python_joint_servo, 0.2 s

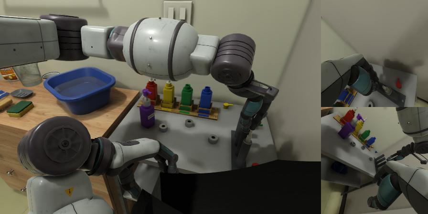R joints 16 -5 -52 138 -67 -115 19, 377 -19 911, 0 -39 -92, 95 -29 12, 50, tips 22 23 154, 30 93 155, 6 93 154. L joints 101 18 -91 105 45 -69 64, 660 -194 945, 0 -1 -100, -86 51 0, 1, tips 21 -46 153, 30 -68 155, 6 -67 154. Torso joints 478. Base. Camera 163 -145 1306, 74 37 -57, 44 -90 -2
right.servo_j([0.285, -0.081, -0.908, 2.414, -1.176, -2.008, 0.331])
right.gripper.move(0.050)
right.move_thumb(0.022, 0.023, 0.154)
right.move_index(0.030, 0.093, 0.155)
right.move_middle(0.006, 0.093, 0.154)
left.servo_j([1.766, 0.309, -1.588, 1.832, 0.790, -1.212, 1.112])
left.gripper.move(0.001)
left.move_thumb(0.021, -0.046, 0.153)
left.move_index(0.030, -0.068, 0.155)
left.move_middle(0.006, -0.067, 0.154)
torso.move(0.478)
base.move(0.000, 0.000, 0.000)

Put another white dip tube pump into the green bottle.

right.servo_j([0.282, -0.079, -0.907, 2.412, -1.173, -2.006, 0.334])
right.move_index(0.030, 0.092, 0.155)
right.move_middle(0.006, 0.094, 0.154)
left.servo_j([1.793, 0.311, -1.576, 1.842, 0.823, -1.227, 1.110])
left.gripper.move(0.000)
left.move_thumb(0.023, -0.053, 0.151)
left.move_index(0.029, -0.062, 0.153)
left.move_middle(0.006, -0.066, 0.153)
torso.move(0.479)
